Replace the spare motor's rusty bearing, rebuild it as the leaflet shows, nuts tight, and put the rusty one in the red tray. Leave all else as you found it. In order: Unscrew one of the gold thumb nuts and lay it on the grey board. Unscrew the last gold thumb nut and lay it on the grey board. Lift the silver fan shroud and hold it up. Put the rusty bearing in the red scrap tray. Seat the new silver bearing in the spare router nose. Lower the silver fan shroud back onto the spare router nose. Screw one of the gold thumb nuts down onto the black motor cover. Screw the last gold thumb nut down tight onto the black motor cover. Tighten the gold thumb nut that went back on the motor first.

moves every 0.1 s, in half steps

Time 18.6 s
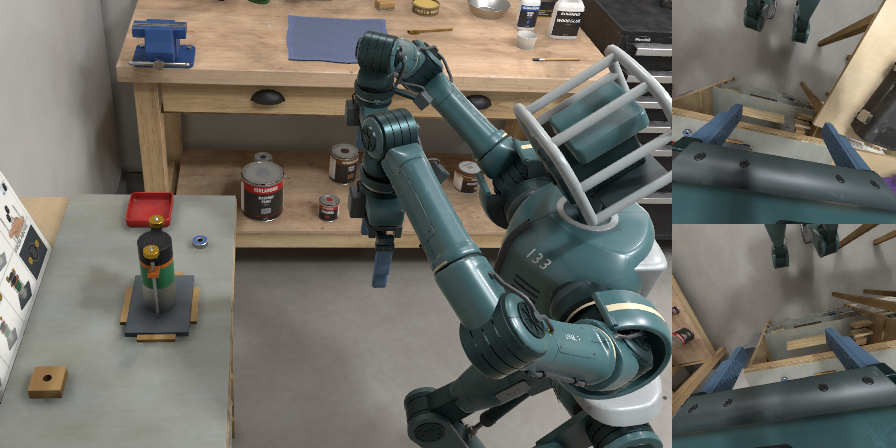C538 R525686529500600499511499401110e552665591 L526684461500600500510500401110e561663405

hold
R500496500 L500496500
R500484500e500484500 L500484500e500484500
R500468500e500466500 L500468500e500466500
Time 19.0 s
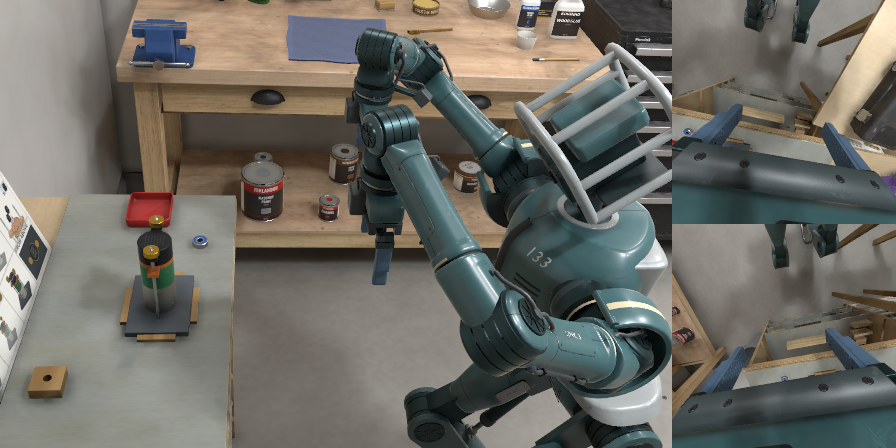C538 R525683529500600499511499401110e552664591 L525681461500600500510500401110e561662405

R500454500e500454500 L500454500e500454500
R500446500e500452497 L500446500e500452503
R500446500e500452497 L500446500e500452503
R500450500e501454498 L502450501e500454503
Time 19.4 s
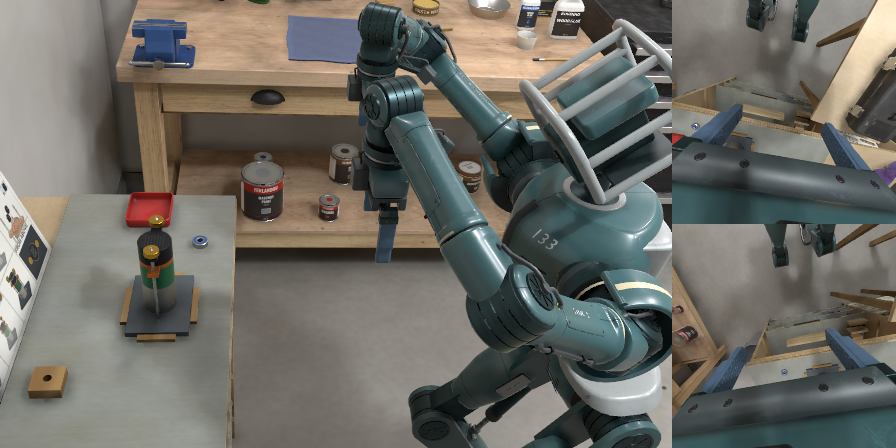C538 R525673529500600499511499401110e552654591 L526670461500600500510500401110e561652406

R500458500e500458500 L500458500e500458500
R500460500e500460500 L500460500e500458500
R500462500e499460502 L500462500e500460497
R500458500e500458500 L500458500e500458500
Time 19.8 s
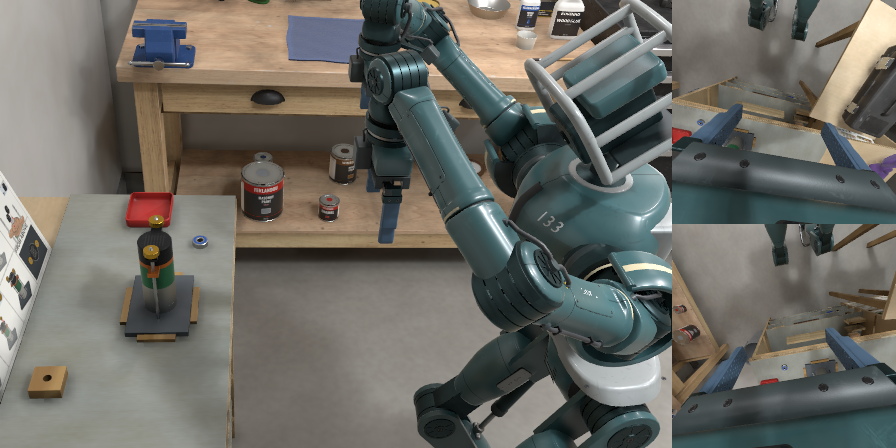C538 R525664529500600499511499401110e552646591 L526662461500600500510500401110e561643406

R500464500e500460503 L500464500e500460497
R500476500e499468504 L500476500e500468494
hold
hold
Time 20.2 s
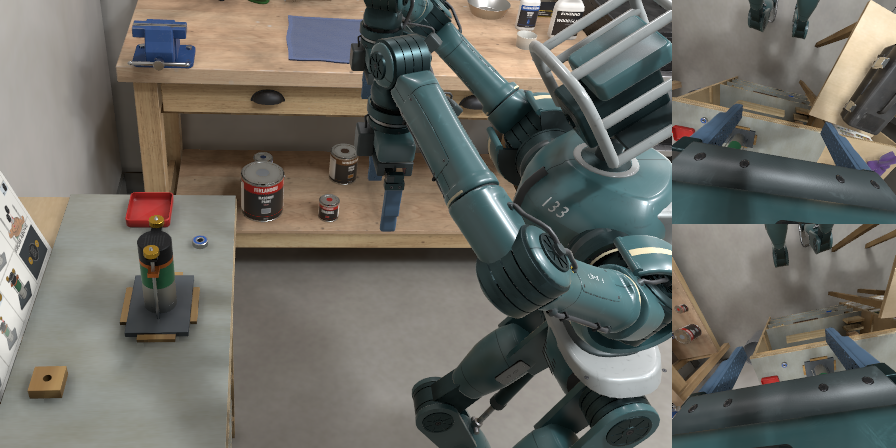C538 R525660529500600499511499401110e552639591 L526658461500600500510500400110e561636405

hold
hold
hold
B502499500
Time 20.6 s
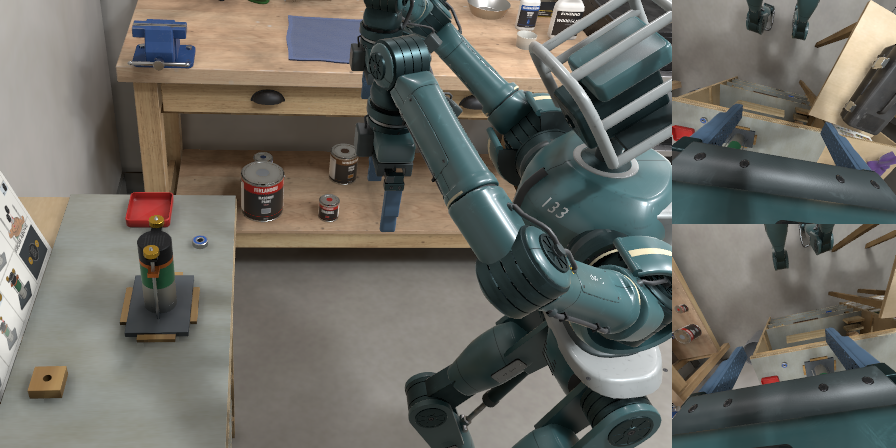C538 R525660529500600499511499401110e552639591 L526658461500600500510500401110e561637405

B509496499
B521490499
B533484498
B544480498
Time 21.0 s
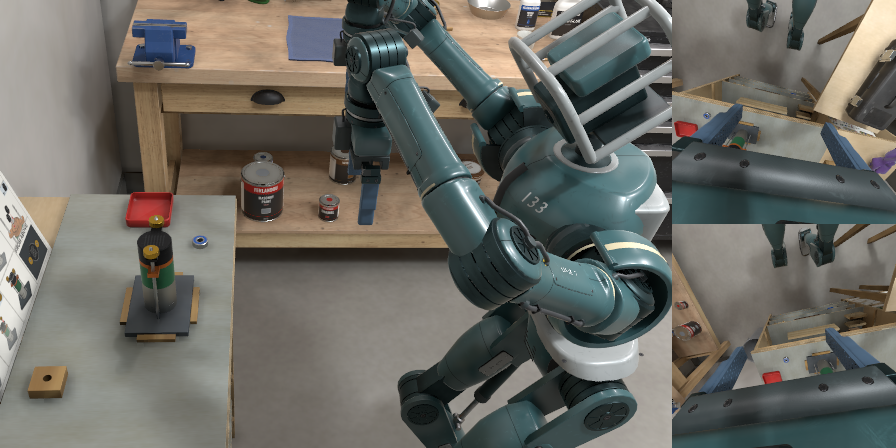C538 R515660533499600499510500401110e544639594 L516658465500600500510500400110e553637408

B552476497
B558473496
B560472496
B559473496
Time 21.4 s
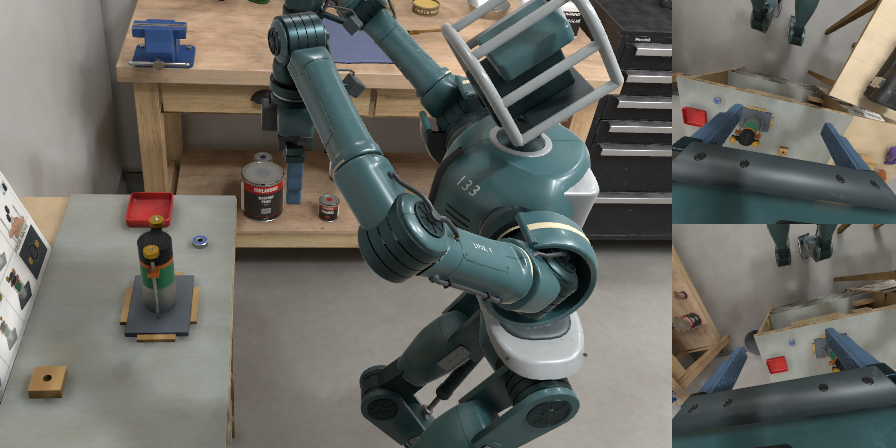C538 R490660543500600499509499400110e521639603 L490658475500600500509500400110e528637417

B555475497
B548477497
B539481498
B528487498
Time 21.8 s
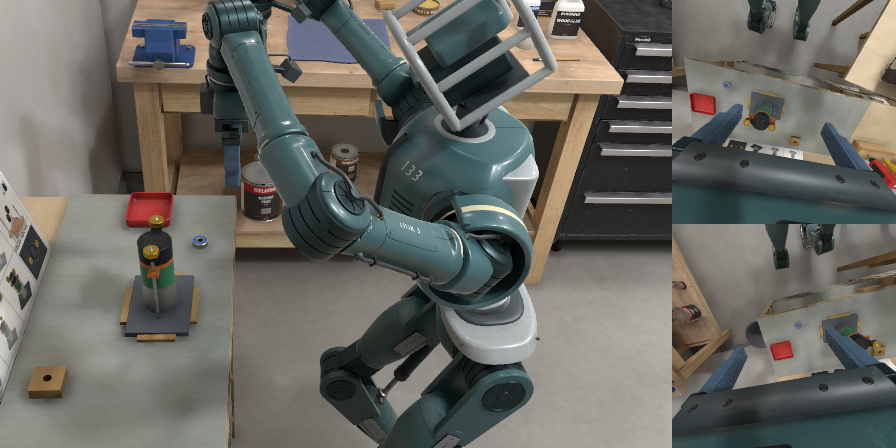C538 R471660551500600499509499400110e501639612 L470658483500600500508500400110e506637425

B516493499
hold
hold
hold
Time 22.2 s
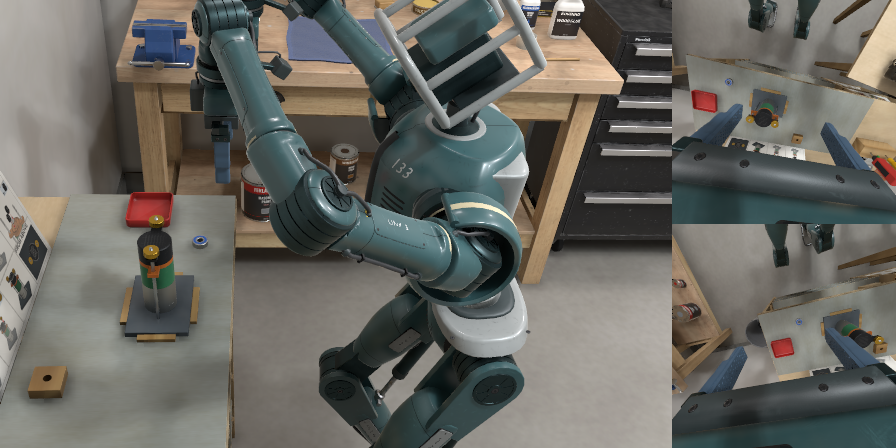C538 R469660552500600499508499400110e496639613 L468658484500600500508500400110e502637427

hold
hold
hold
hold
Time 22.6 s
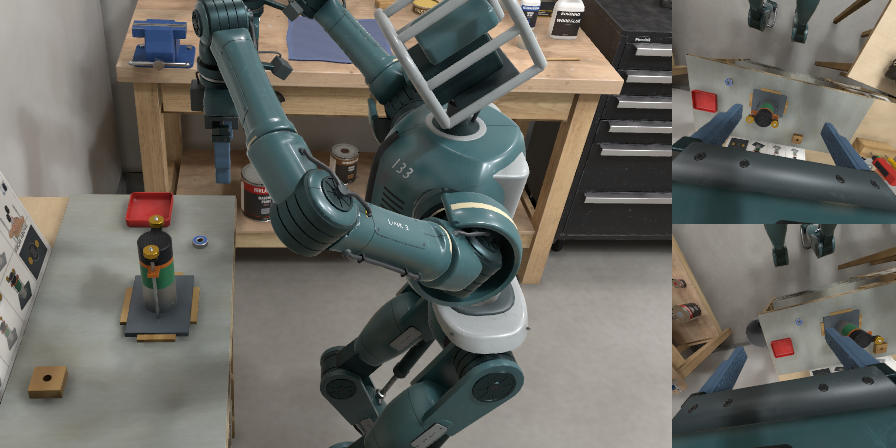C538 R469660552500600499508499400110e497639613 L468658484500600500508500400110e502637427

R490512499500526500460e514484502 L487514499500508500460e501500498
R477526499500556500460e521476503 L472532499500516500460e501500498
R466536499500584500460e513484501 L452554497500528500460e499500502
R459544498500600500460e501494496 L435570496500536500460e493504505
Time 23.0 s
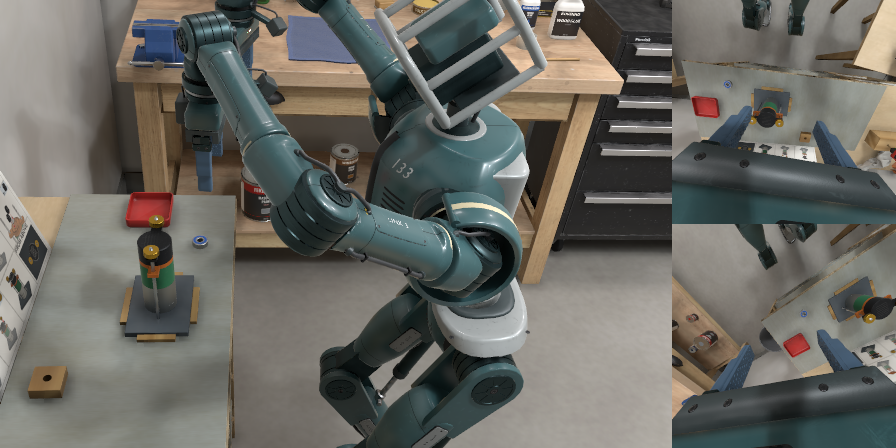C538 R465664552500600500474500403088e499636614 L462664484500600500497500400086e502637427

R457548497500606500460e495498493 L423584497500542500460e479522511
R457548497500608500460e494500492 L419588495500544500460e467540514
R457546497500608500465e494500489 L420588497500546503468e463548518
R456548499500610500500e492498488 L425584495500544503500
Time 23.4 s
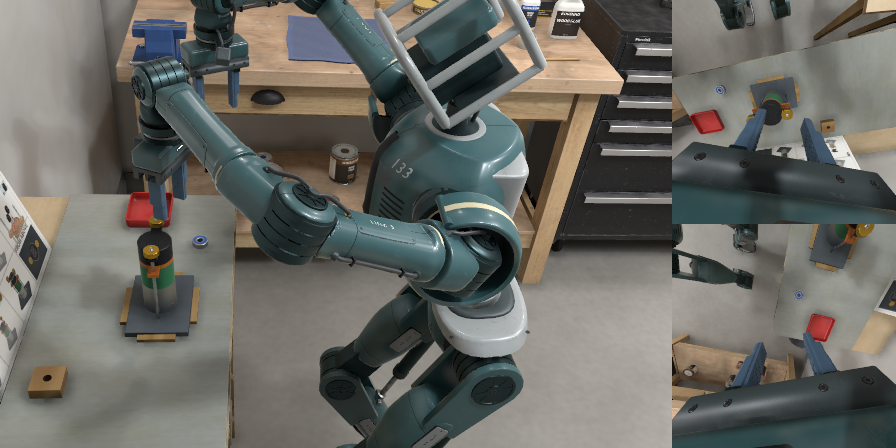C538 R454676551500600500409500458048e498636612 L444684483500600500462500407045e496643430

R457548497500608500500e489498485 L440572498499534502500
R457548497502608501500e489498482 L459560498500524500500
R457548497502608501500e487500481 L479548500
R457544497502606501500e487502481 L491540498502504501500
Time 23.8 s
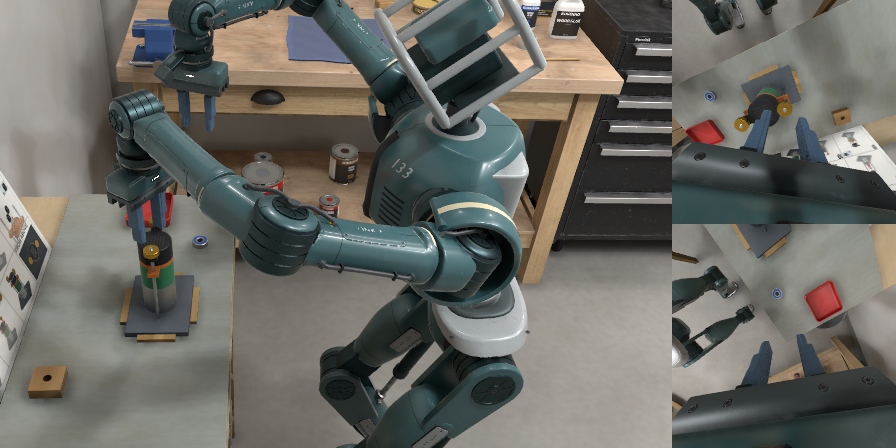C538 R447684551500600500403500524035e495636608 L437695482501600500449500414036e491651433

R464538498500590500500e489500482 L497522500
R474528499499568502500
R487514499499538502500
R496504499
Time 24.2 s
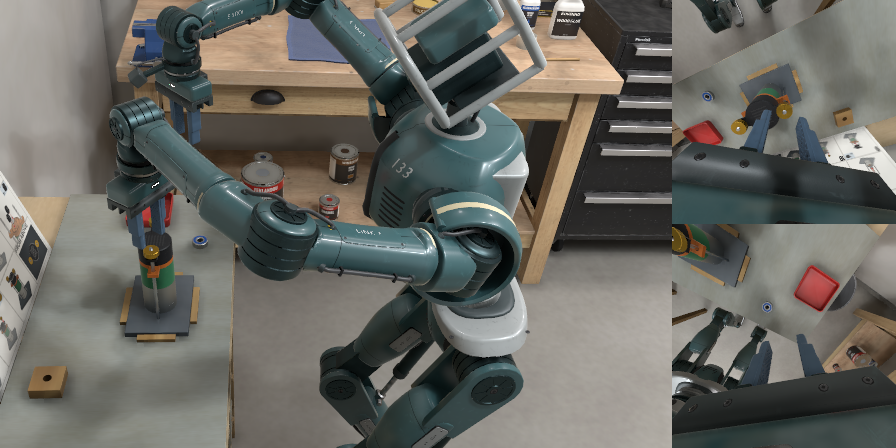C538 R441690551500600500427500569035e494636605 L437698482500600500449500414036e491652432

hold
R500500500
R500500500502504501500 L500502500
R500500500502532501500 L501512498500502500500
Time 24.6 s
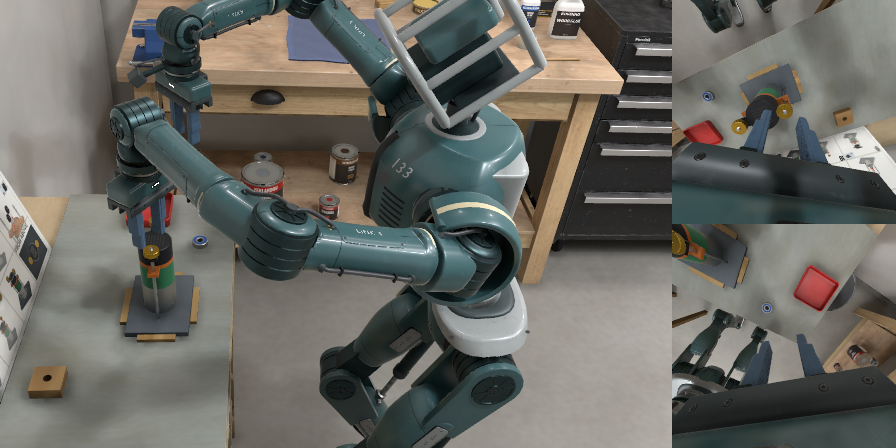C538 R441691551500600500429500571035e494636605 L437698482500600500449500414036e491652432

R500500500500562500500 L501524498
R500500500500588500500 L501530498500502500500
R500500500501602498500e512478486 L500530500
R500500500501610498500e506486490 L500528500500502500500
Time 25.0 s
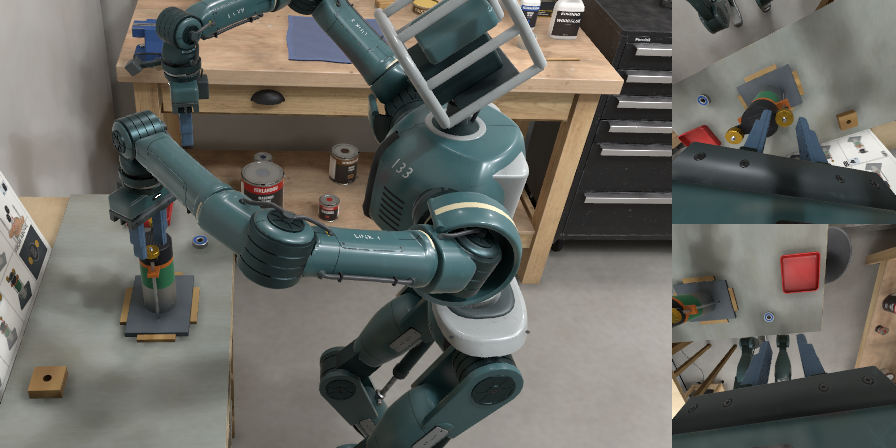C538 R441691551500600500486500599035e495633603 L437704482500600500448500415036e491654431

R500498500500612500500 L501522498500502500479
R500500500502612501500e502500501 L500512500
R500500500502610501500 L500504500500492500500
R500500500500610500500e499502502 L500500500500450500500
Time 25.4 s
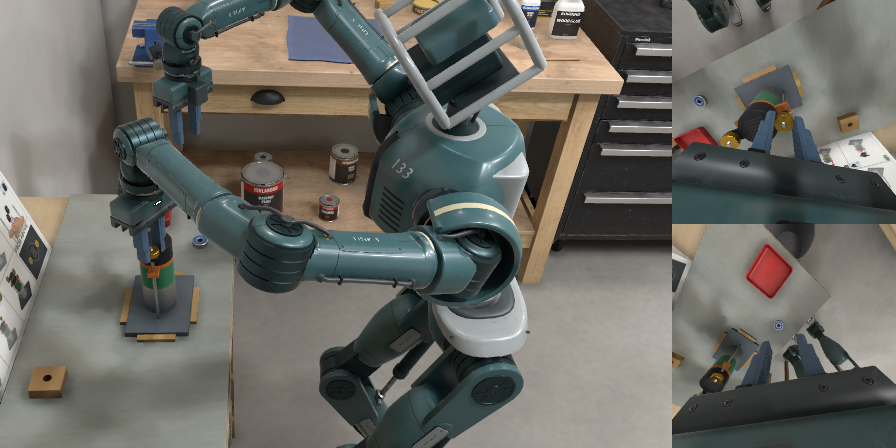C538 R441691551500600500561500579035e496632603 L437706482500600500452500412025e491656430

R500500500500612500500e499500502 L500500500500404500500
R500502500501612498500e497504500 L500500500500380500500
R500500500501608498500 L500500500500376500500
R500500500500596500500e504494495 L500500500500376500500
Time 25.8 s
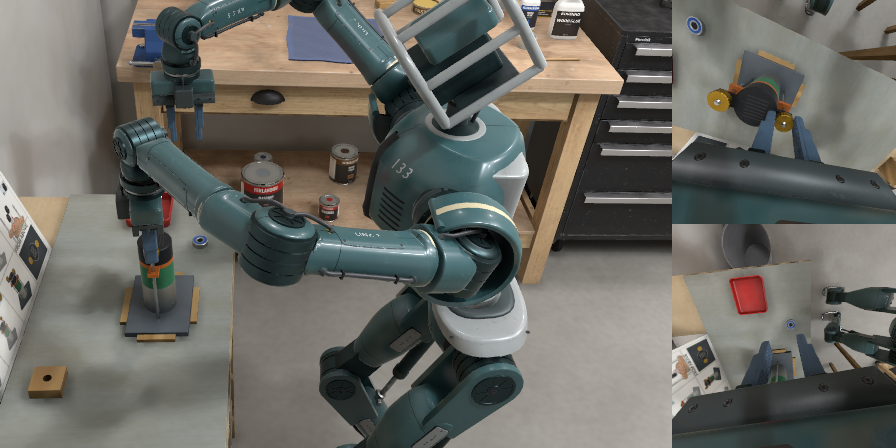C538 R441691551500600500599500513035e496632602 L437706482500600500533500406024e491653431

R500498500502578501500 L500500500500376500500
R500500500500546500500 L500500500500376500500
L500500500500376500500e506480505
L500500500500376500500
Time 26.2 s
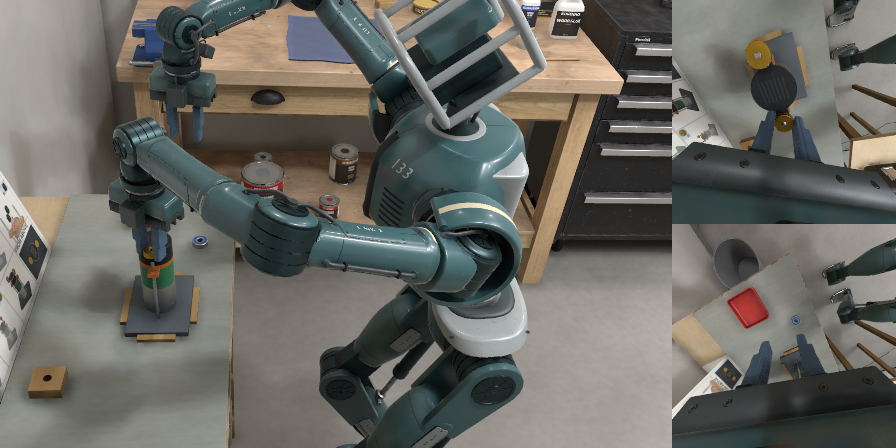C538 R441690551500600500599500485035e496630602 L437706482500600500594500466024e492651432

L500500500500376500500
L500500500502376501500
L500500500502376501500
L500500500500376500500e508478509
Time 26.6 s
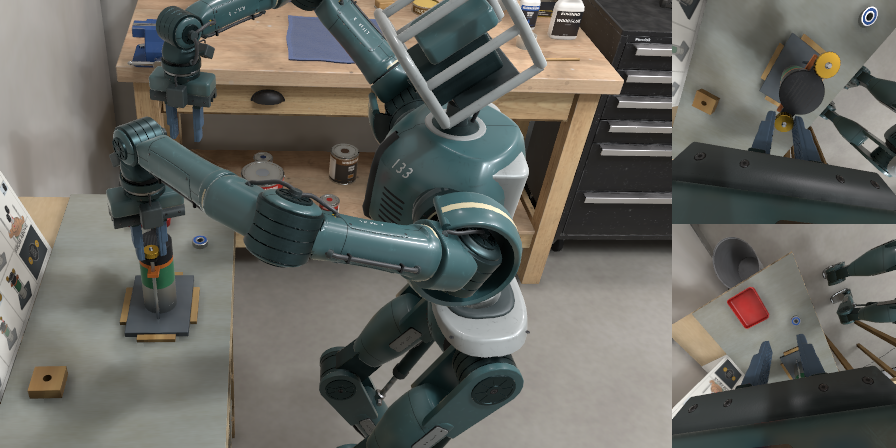C538 R441691551500600500599500485035e496630602 L437706482500600500586500551024e493647432

L500500500500376500500
L500500500500376500500
R500500500 L500500500500378500500
L500500500500376500500e508476512
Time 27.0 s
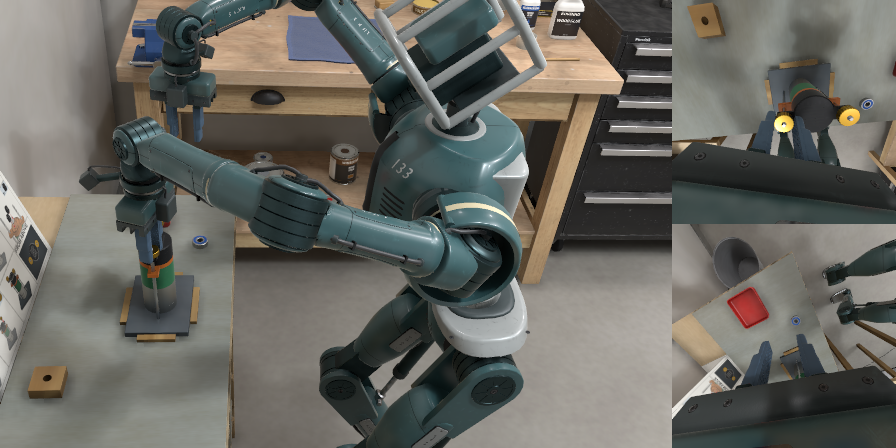C538 R441691551500600500599500485035e496630602 L437706482500600500515500599024e494643435

L498502499500376500500
L498502499500376500500
L498500499500376500500
L498500499500376500500e506488508
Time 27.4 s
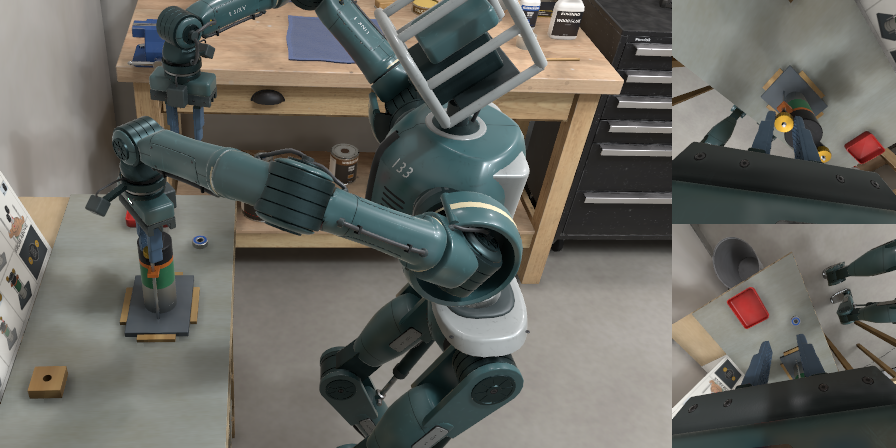C538 R441691551500600500599500485035e496630602 L437706482500600500433500574024e496639438

L498500499500376500500e505494504
L498500499500376500500e501500498
L498502499500376500500
L498502499500376500500
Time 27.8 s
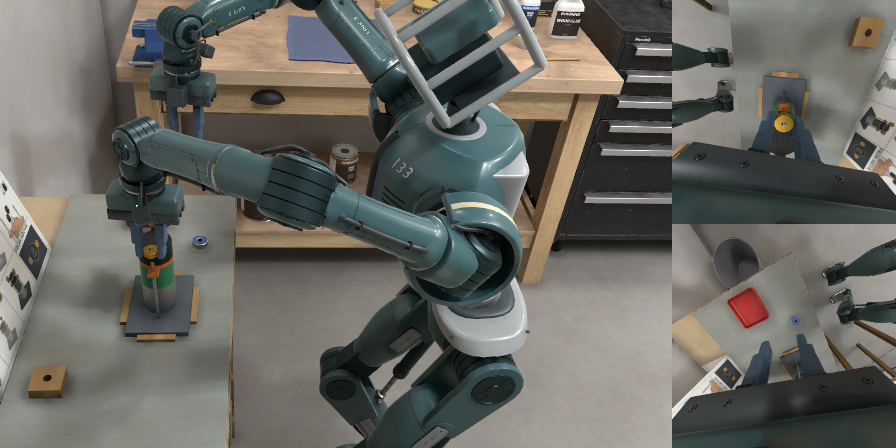C538 R441690551500600500599500485035e496630602 L437706482501600500400501495024e496638438

L498502499499384502500
L498502499499424502500
hold
hold
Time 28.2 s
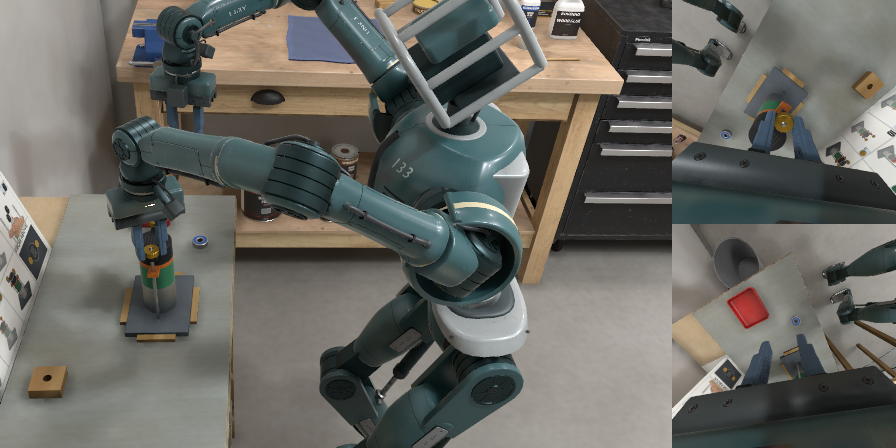C538 R441691551500600500599500485035e496630602 L437706482500600500412500452024e497635441

hold
L498502499500550500515
L500502500500600500509
L500500500499624502500
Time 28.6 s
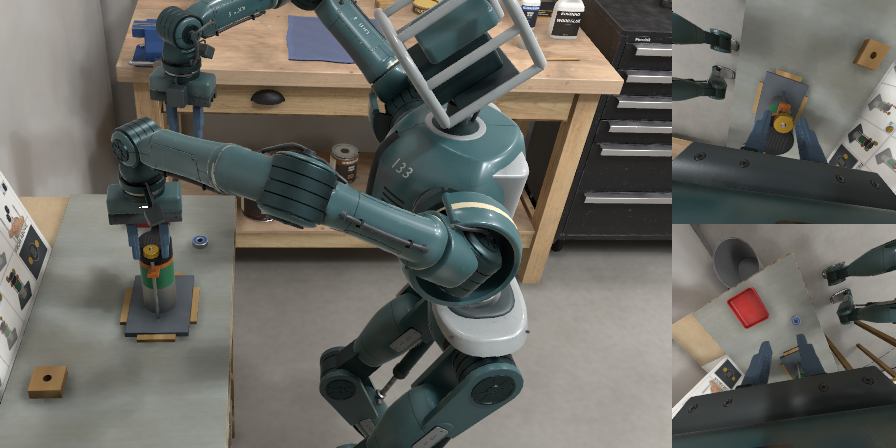C538 R441691551500600500599500485035e496630602 L437706482501600500400501495033e496637439

L500498500499624502500
L502500501500622500500
L500500500500622500500e495518488
L500500500500624500500
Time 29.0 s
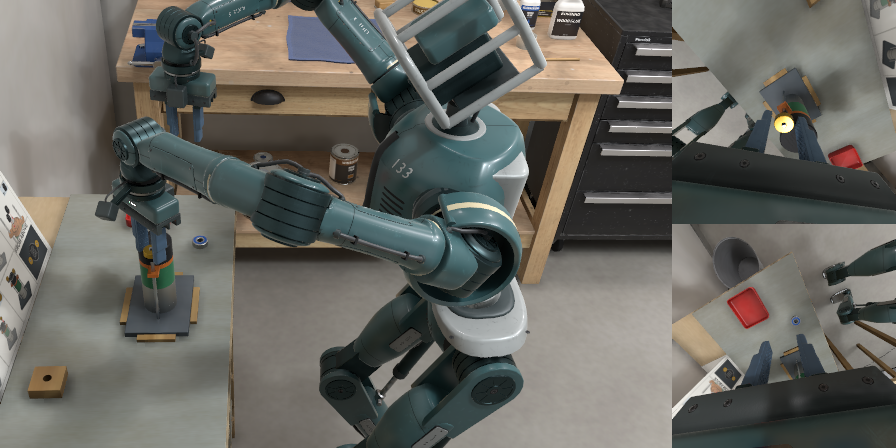C538 R441691551500600500599500485035e496630602 L437706482500600500433500574033e495641435

L500500500500624500500
L500500500500624500500
L500500500500624500500
L500500500500624500500e495514493
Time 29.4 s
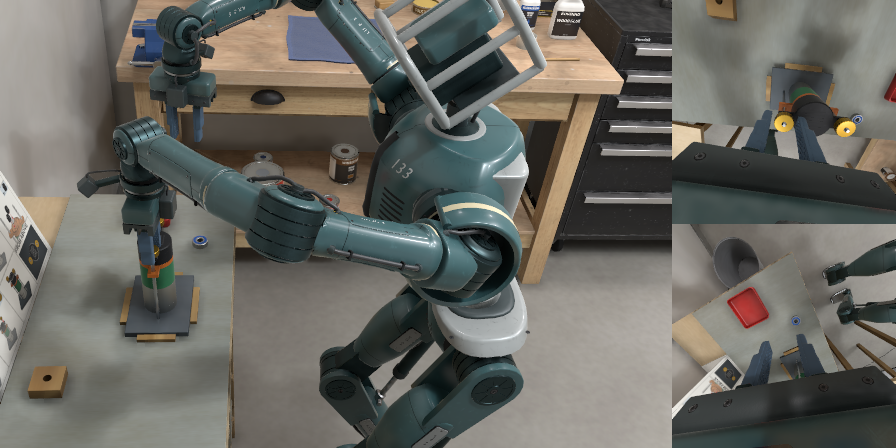C538 R441691551500600500599500485035e496630602 L437706482500600500515500599033e493646433

L500502500500624500500
L500500500499624502500
L500500500500624500500
L500500500500624500500
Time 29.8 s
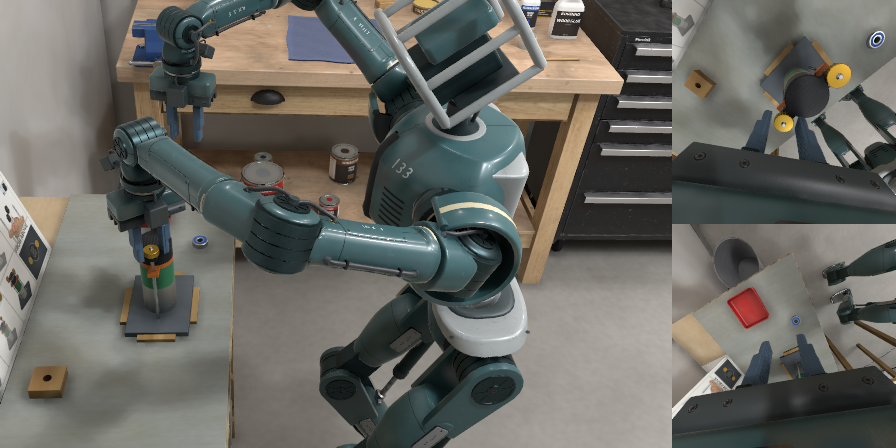C538 R441691551500600500599500485035e496630602 L437706482500600500586500551033e492650432

L500500500500622500500
L502500501500624500500e497510497
L500500500500624500500
L500500500500624500500
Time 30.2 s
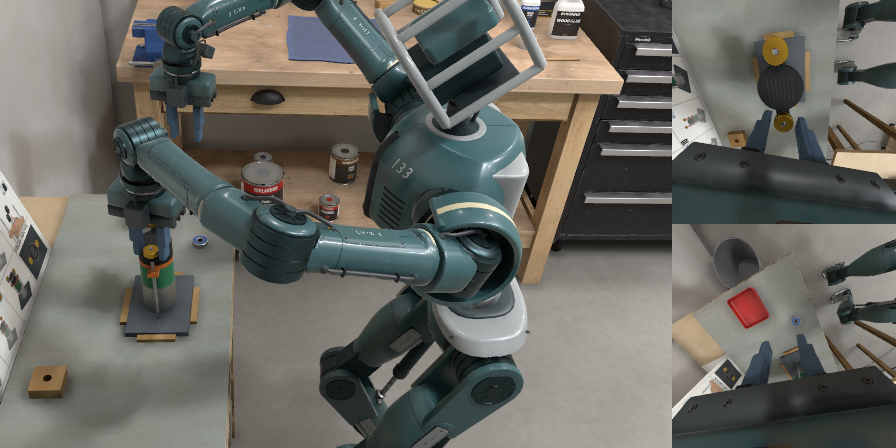C538 R441691551500600500599500485035e496630602 L437706482500600500594500465033e491652431

L500502500500622500500
L499500502500624500500
L500500500499624502500e497506500
L500500500499624502500
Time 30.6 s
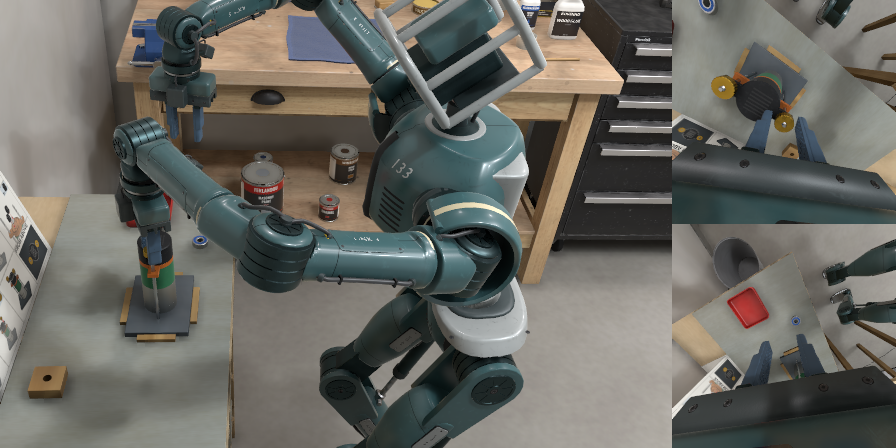C538 R441691551500600500599500485035e496630602 L437706482500600500533500406033e491656430

L500500500498624499500
L500500500498624499500
L500500500500608500487
L500500500500526500500
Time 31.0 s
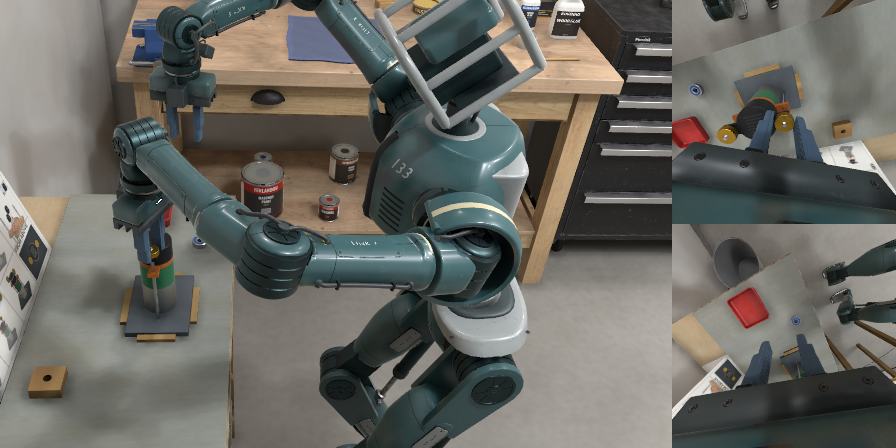C538 R441691551500600500599500485035e496630602 L437706482500600500457500410025e490658430

L500500500500434500500
L500500500500386500500e503484503
L500500500500376500500
L500500500500376500495
